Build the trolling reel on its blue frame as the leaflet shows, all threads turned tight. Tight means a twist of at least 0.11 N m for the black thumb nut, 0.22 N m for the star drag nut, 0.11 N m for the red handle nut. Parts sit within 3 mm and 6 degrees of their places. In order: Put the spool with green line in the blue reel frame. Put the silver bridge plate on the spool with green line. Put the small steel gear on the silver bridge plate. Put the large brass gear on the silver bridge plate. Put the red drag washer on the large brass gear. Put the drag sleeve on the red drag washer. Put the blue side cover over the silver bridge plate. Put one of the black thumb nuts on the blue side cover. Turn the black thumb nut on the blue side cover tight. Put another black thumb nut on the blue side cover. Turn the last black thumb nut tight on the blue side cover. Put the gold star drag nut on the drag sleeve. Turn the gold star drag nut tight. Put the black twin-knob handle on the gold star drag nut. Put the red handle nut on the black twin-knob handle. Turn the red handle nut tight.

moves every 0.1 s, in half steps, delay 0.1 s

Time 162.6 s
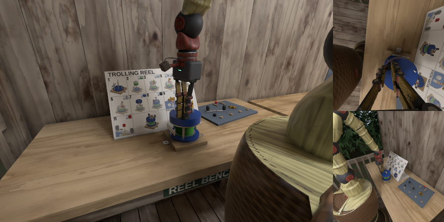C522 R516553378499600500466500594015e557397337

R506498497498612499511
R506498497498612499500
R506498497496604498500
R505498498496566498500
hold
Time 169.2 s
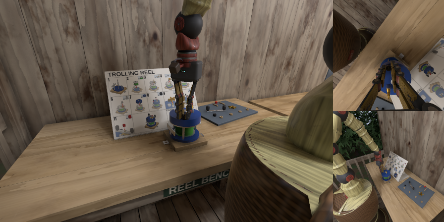C522 R516554378500600500424500565015e558398336

R505498496498612499500
R504498497498612499500
R504498497497612501512
R504498497497612501500
R504498497498602499500
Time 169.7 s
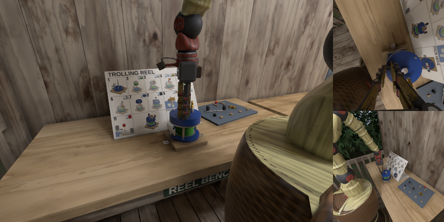C522 R516554378499600500518500598015e558398336

R504498497498564499500
hold
hold
R502496501
R502496501500500500500
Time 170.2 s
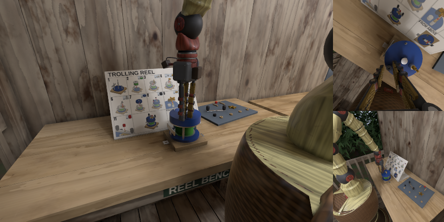C522 R516554378500600500554500584027e557398336

hold
hold
R503498499500454500500
R504498500500406500500
R504496500502390501500
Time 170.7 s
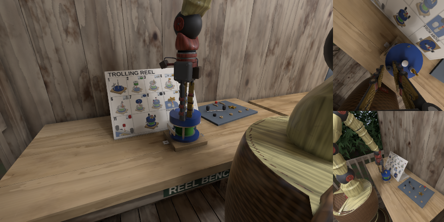C522 R516554378500600500523500597027e557398336

R504496500502390501500
R504496497500390500500
R503498499500390500500
R503498499499390502500
R504498500499390502500
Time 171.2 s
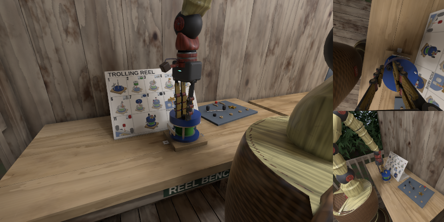C522 R516554378500600499427500569027e557398336

R504496502502390501500
R504496502502390501500
R503496499502390501500
R503498499502390501500
R502498501502390501500
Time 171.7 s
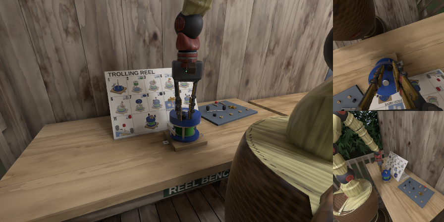C522 R517554378500600500404500472027e558398336

R502496501500390500500
R502496501500390500500
R502496501502390501500
R503498499502390501500
R503498499502390501500
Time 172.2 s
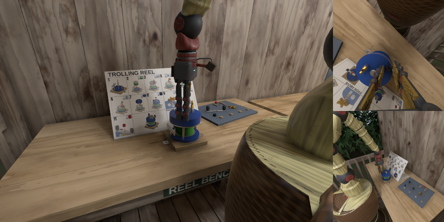C522 R516554378500600500476500403027e558398336

R503498499502390501500
R503496499500390500500
R503496499500390500500
R503498499502390501500
R503498499502390501500
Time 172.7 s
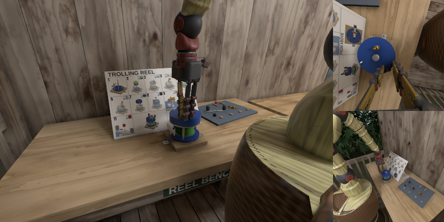C522 R516554378500600500572500431027e558398336

R502496496502390501500
R502496496502390501500
R504498497500390500480
R503498499500390500500
R503498499502396501500
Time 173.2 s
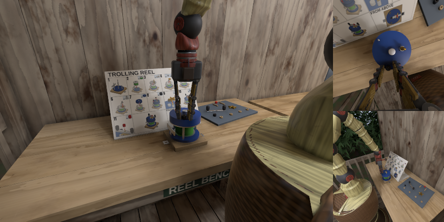C522 R516554378500600499596500527027e558399335

R503498499502436501500
R503496499500478500500
R503496499
hold
hold
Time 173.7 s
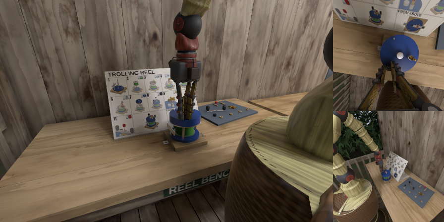C522 R516554378500600500584500554016e558399335

hold
R504496500500546500500
R504496502500592500500
R504496502500610500500
R505496503498612499500
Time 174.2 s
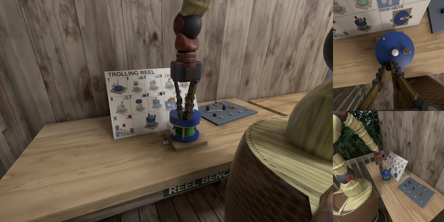C522 R516554378500600500600500502016e558399335

R505496503498612499500
R506496501500612500500
R508496502500610500500
R508496502498610499500
R509496500499612497500
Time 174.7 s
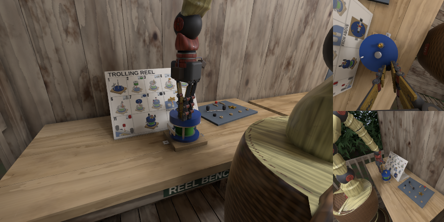C522 R515554378499600499553500415016e558399336

R509496500499612497500
R509496500498612499500
R510496498498612499500
R510496498499612497500
R510496498497612496500
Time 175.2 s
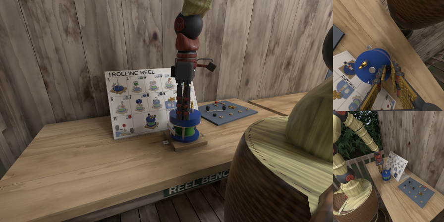C522 R516554379499600500452500412015e558398335

R509496496496610498500
R509496496498610499500
R509496496498612499500
R509496496498612499500
R507496495497612501500
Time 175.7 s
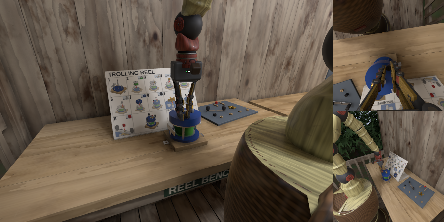C522 R516554379500600501400500497015e558398335

R507496495497612501500
R507496495496610500500
R505496496496610498500
R505496496498612499500
R505496496498612499500
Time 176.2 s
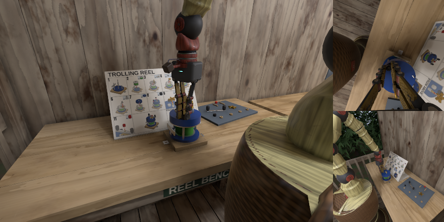C522 R516554378500600500447500585015e558398335

R505496496498612499500
R504496497498612499511
R504496497498612499500
R504496497497604501500
R504496497497564501500
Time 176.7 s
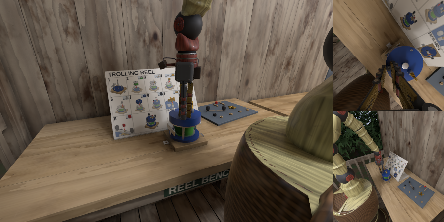C522 R516554378499600500545500589017e558398335

R503496499498522499500
hold
R502498501500500500500
R503498499
hold
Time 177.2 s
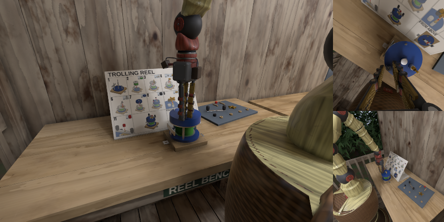C522 R516554378500600499553501585027e558398336

hold
R503496499500456500500
R503496499502412501500e493500505
R504498500502396501500
R505498498502396501500
R504498500500396500500
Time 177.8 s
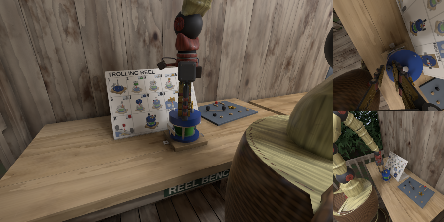C522 R516554378500600500484500599027e558398336

R503496499500396500500
R503496499500396500500
R504498500502396501500
R504498502502396501500
R504496500500396500500
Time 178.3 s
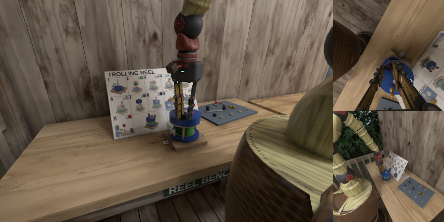C522 R517554378500600500409500541027e558398336

R502496501500396500500
R502498501500396500500
R503498499500394500500
R503496499501394503500
R502496501501396503500
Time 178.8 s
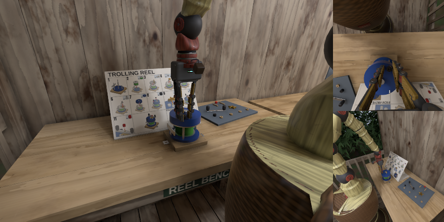C522 R516554378500600500416500446027e558398336

R504498500502396501481
R502498501502396501500
R500496500500404500500
R502496501500440500500
R503498499502478501500
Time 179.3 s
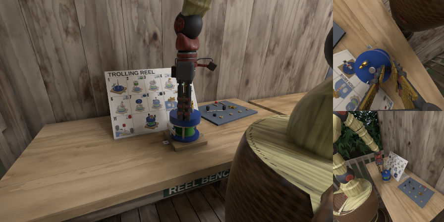C522 R516554378500600499484499401017e558398336

hold
hold
hold
hold
R504496500498544499500
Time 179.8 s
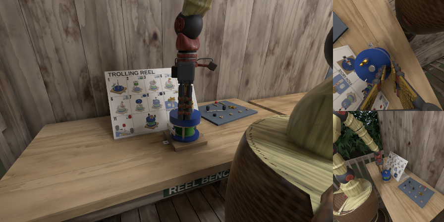C522 R516554378499600500486500401016e558398336

R504496500498586499500
R504496500498602499500
R504496500500604500500
R504496500500604500500
R506496501498604499500
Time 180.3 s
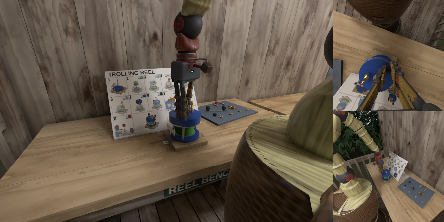C522 R516554378500600500414500449016e558398336

R506496501498604499500
R507496499500604500500
R507496499500604500500
R507496499498604499500
R507496499498606499500
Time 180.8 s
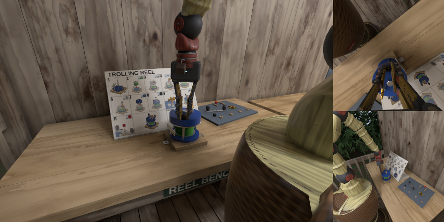C522 R516554378499600499409499542016e558398336

R507496499499606497500
R508496498499604497500
R508496498498604499500
R508496498498606499500
R508496498498608499500
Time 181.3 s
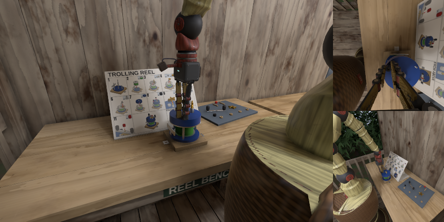C522 R516554378499600500484500599016e558398336

R506496497499606497500
R505496498499598497500
R505494498498562499500
R505492498498524499500
hold
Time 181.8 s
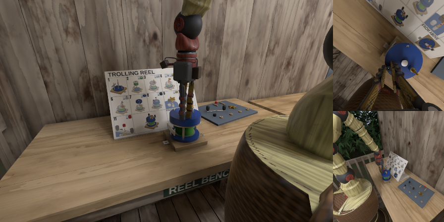C522 R516554378499600500548501588015e558398336

hold
R506492497500502500512
hold
hold
hold
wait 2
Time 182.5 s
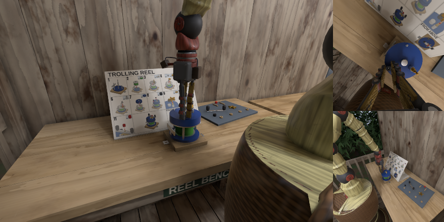C522 R516553378499600500549501587022e558398335

hold
hold
R502494501500498500507
R504472500500488500500
R507446504500476500500
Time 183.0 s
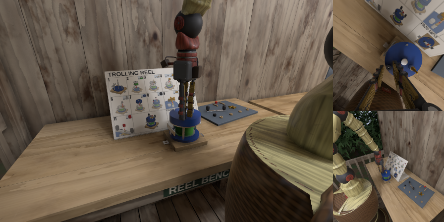C522 R516552378500600499548501588033e559397334

R517428518502452501500
R530424537500428500500
R545444560500418500500
R556474577501416498500
R562502583501416498500
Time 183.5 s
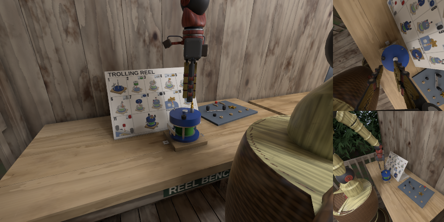C522 R524536387499600500492500600034e568393330

R562516583501416498500
R563526578503416499500
R562530576504416500500
R562536576503416499500
R562540576504416497500
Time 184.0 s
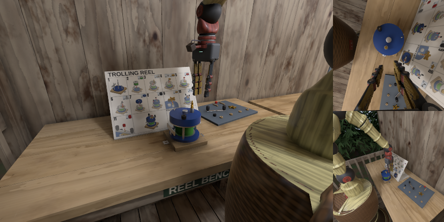C522 R540542409499600499423500564034e568397346

R559544577504416497500
R558546574503416499500
R557548571503416499500
R557550568504416500500
R552552564504420500500
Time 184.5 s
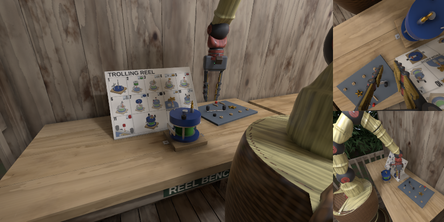C522 R556555429499600499400499490034e570407365

R545550556504428497500
R534544543504442497500
R523536530503456499500
R515524515503472499500
R506512506503484499500
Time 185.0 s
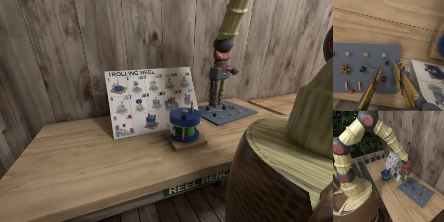C522 R566567442499600499421499439034e573416378

R501506498503492499500
hold
hold
hold
hold
hold
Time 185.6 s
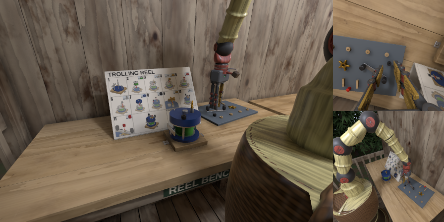C522 R566569442500600500424500435034e573416378

R497496496
hold
hold
hold
R497516496
R495534497
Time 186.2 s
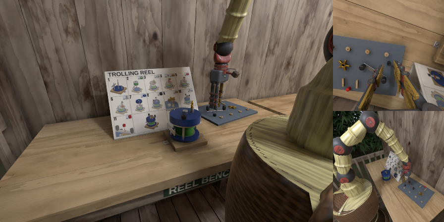C522 R566570442500600500424500435034e573417379

R495540497
R497534501500498500474
R499528497
R500520496
R500508496
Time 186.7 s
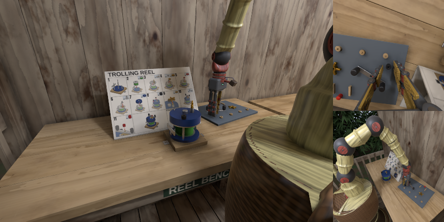C522 R565580442500600499425499434034e572423385

hold
hold
hold
hold
hold
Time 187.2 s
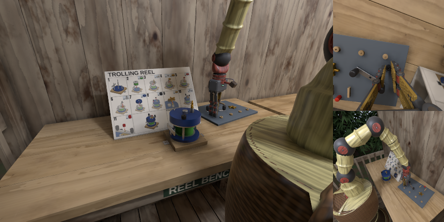C522 R565580442500600500424500434016e572423385

R499476497500492500500
R496452495500480500500
R482428483502456501500
R467418469500432500500
R450420458500420500500
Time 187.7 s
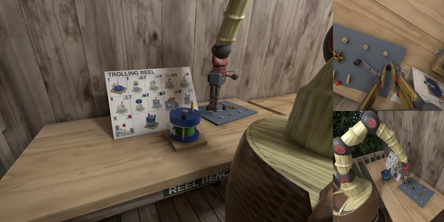C522 R561567439500600501449500414015e571414375

R439430452500416500500
R432440448500416500500
R428444444498416499500
R425450440498414499500
R425454440497414501500
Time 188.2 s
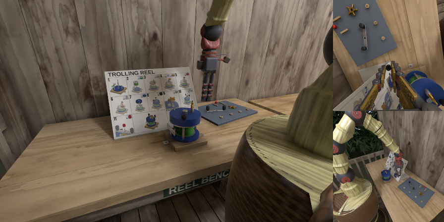C522 R543551425501600501526501403015e565404358

R424458439497416501500
R422462438499416502500
R421468435499414502500
R423472436497416501500
R425482437497420501500
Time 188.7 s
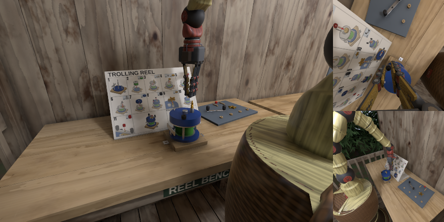C522 R521542409501600501587499451015e560399345

R431494443497426501500
R446510456498438504500
R466522471498454504500
R485522485499472502500
R496514495499484502500
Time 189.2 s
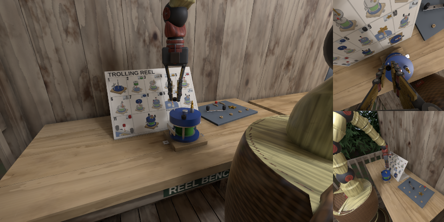C522 R508545399501600500600499500015e554400343

R501506498499492502500
R504500497500496500500
R503498499
hold
hold
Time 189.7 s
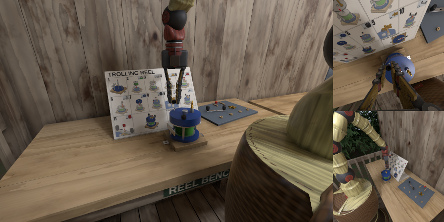C522 R508546399501600500600499504015e554400344

hold
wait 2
R507498499
hold
R504496500
hold
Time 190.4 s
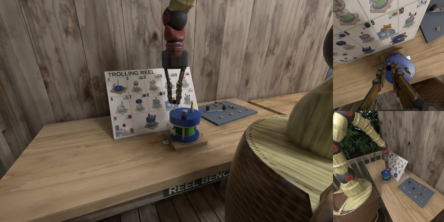C522 R508546399500600500600500504015e554400344

hold
R503508499
R504518500
R504518500
R504510497
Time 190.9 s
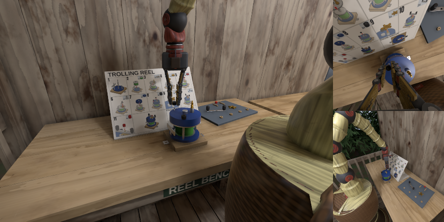C522 R508549399501600500600499504015e553402346

R504502497
hold
hold
R503506499
R502512501
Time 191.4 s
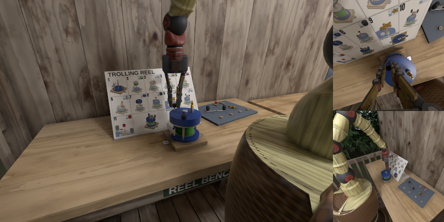C522 R508550399500600500600500504015e552402346

R502514501
R503512499
hold
R503502499
hold
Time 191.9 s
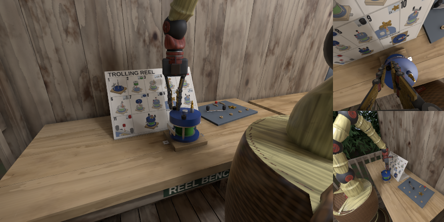C522 R508553399501600500600499504015e551403348

hold
R503502499499546502500
R503502499499592502500
R503502499500610500500
R503502499500612500500
